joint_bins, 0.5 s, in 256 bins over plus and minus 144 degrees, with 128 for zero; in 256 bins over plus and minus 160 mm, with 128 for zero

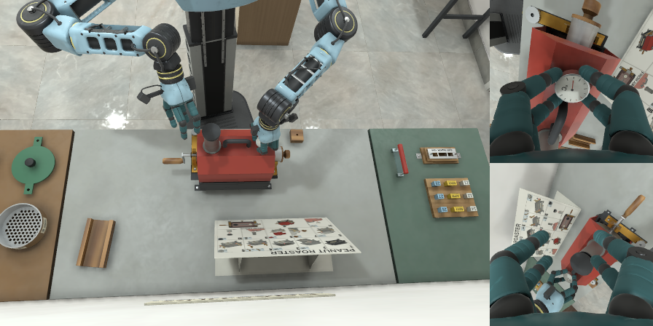R joints 72 68 -65 132 62 -85 -133, 477 -224 1240, 53 2 -85, -82 -26 -52, 52, tips 19 -34 131, 19 34 131, -19 34 131, -19 -34 130. L joints 72 8 -80 69 71 -90 -119, 518 0 1090, 0 -1 -100, 100 5 0, 18, tips 22 16 129, 19 -18 130, -19 -18 129, -19 20 130. Torso joints 912. Base. Camera 881 -247 2026, -31 17 -93, 30 95 8

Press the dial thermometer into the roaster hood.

129 128 129 128 129 127 128 120 128 128 128 128 128 128 128 128 128 128 128 128 130 131 130 134 129 126 130 140 127 137 129 128 118 129 128 119 129 128 139 129 128 128 128 128
